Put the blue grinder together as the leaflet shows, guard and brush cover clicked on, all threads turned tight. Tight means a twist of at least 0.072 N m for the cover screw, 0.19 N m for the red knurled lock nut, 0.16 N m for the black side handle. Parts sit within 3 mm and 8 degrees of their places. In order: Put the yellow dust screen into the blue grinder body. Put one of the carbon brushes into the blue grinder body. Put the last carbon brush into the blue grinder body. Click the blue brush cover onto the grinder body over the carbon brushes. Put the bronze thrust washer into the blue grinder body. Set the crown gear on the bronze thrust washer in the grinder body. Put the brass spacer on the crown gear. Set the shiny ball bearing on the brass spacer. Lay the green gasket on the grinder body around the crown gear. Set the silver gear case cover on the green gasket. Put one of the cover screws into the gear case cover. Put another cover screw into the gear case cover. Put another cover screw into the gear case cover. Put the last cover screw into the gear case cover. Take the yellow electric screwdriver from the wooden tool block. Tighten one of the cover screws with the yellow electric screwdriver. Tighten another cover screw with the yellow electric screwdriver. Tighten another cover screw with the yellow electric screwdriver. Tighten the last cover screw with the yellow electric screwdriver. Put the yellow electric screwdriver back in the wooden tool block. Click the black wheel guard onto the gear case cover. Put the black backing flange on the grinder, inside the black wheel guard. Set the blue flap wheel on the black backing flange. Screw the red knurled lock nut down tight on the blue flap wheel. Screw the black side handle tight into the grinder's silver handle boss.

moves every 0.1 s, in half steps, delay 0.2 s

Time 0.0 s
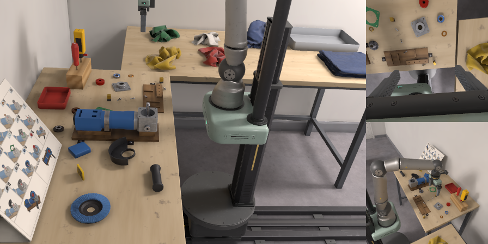C533 R468639642500600500492500600110e557577625

hold
R498500486
R494500464
R488506437500498502500
R482514414497494504460
R480518401497494506460
R480522399497492506460
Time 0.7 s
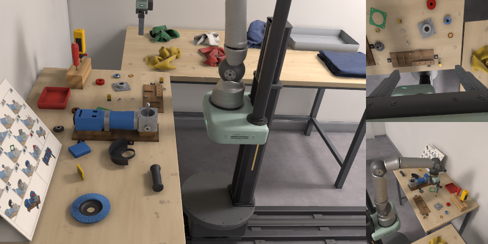C533 R466640632499600499491500600110e557577624

R482526400495492505490
R480530399495492507500
R480530401495490507500
R480530401495490507500
R480530403494490509500
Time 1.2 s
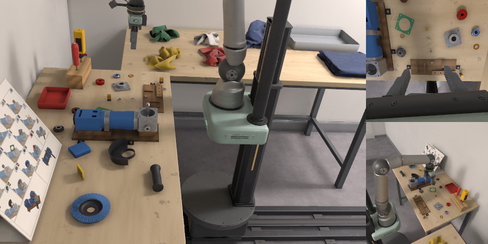C533 R461647603494600496483503598067e553578622

R480532401494488509500
R480532401496488510500
R480534401496488510500
R482534404494488509500
R480534403494488509500
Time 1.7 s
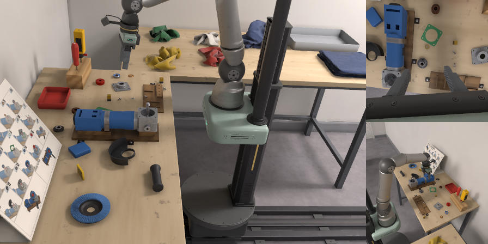C533 R455656576487599491472505596067e544580619

R480534403496490512500
R482534402496490512500
R482534404496488510500
R479536405496488510500
R480536403496490512500
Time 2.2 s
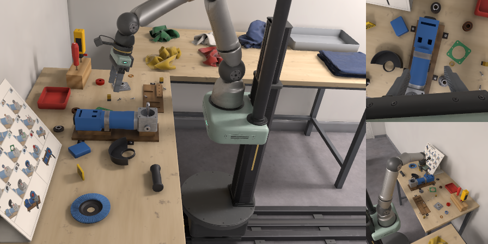C533 R450666548479597485461506592067e532584611

R480536403496490512500
R479536405496490510500
R479536405498490510500
R482536404498490510500
R482538404496492510500
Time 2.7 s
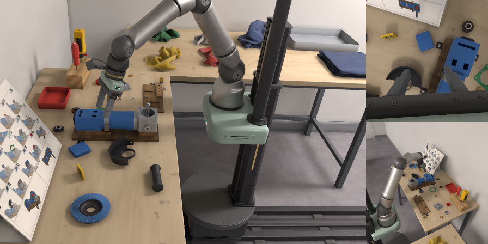C533 R444676521472594480452504588067e520593598

R479538405496492510500
R479538405499492508500
R479538409499494508500
R480536413499494508500
R486530429
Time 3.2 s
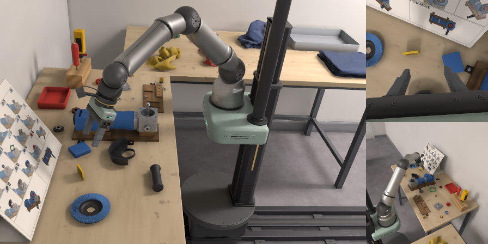C533 R439687494466591476445501583067e511608580

R488524449
R492512472
R498504489
hold
hold
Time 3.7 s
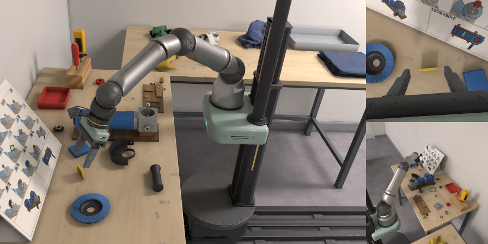C533 R435694479465590475443500582067e508623567

R498502500
R496522499
R492540499
R492538499
R496526499
R498518498e491510503
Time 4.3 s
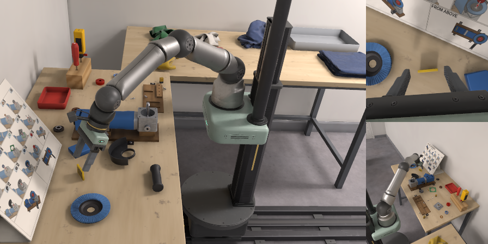C533 R434698479464590475443500582067e507625566

R496516497
R496510499
R500504498
hold
R500500500500498500475
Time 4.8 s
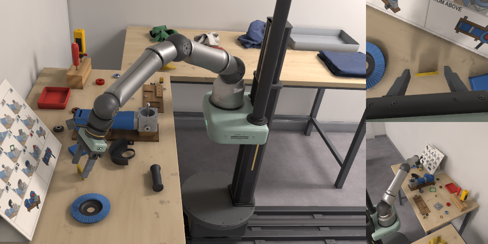C533 R433704479464590475443500582067e505628565

hold
hold
hold
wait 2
R502488502500500500504
R503476507500502500500
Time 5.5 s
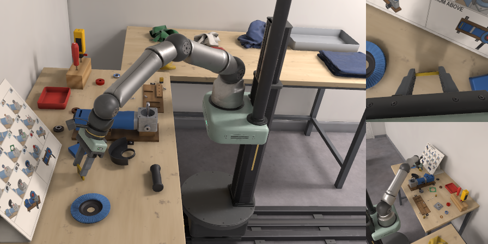C533 R434704479465590475442500582045e505628566

R499464528500506502500
R493456552499510504500
R488450573497516506500
R484452584497522508500
R481454590494526509500
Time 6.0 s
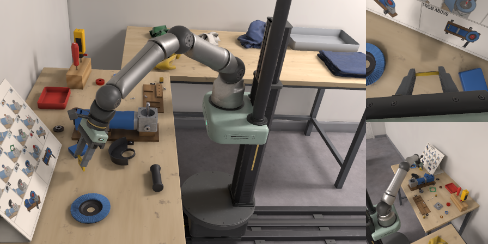C533 R433696485462589476446499584045e507620570

R480458592494528511500
R478462594494528511500
R478462592492528511500
R478466594492528511500
R478470594492526511500
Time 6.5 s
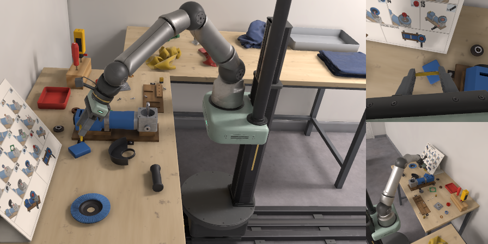C533 R428684510449584482468501595045e516602582

R478476592492522511500
R481482586494516509500
R487498563497510506500
R492510537
R495510515
